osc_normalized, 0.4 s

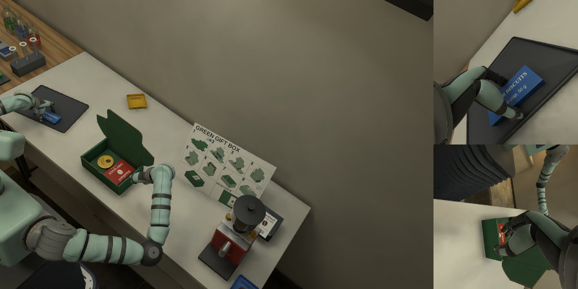R 466 -209 1021, 33 17 -93, -52 85 -3, 30, tips 12 18 104, 18 61 106, 4 61 105. L 509 460 881, 0 0 -100, -99 -17 0, 69, tips 13 2 105, 17 -81 107, 4 -80 105. Base. Camera -137 -732 2316, 59 24 -77, 57 -80 19

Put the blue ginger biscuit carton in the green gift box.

[0.000, 0.000, 0.000, 0.000, 0.000, 0.000, 0.24, 0.000, 0.000, 0.000, 0.000, 0.000, 0.000, 0.000, 0.000, 0.000, 0.000, 0.000, 0.000, 0.000, 0.000, 0.000, -0.42, 0.001, -0.051, 0.001, 0.004, 0.022, 0.003, 0.000, 0.035, 0.000, 0.000, 0.000, 0.000]
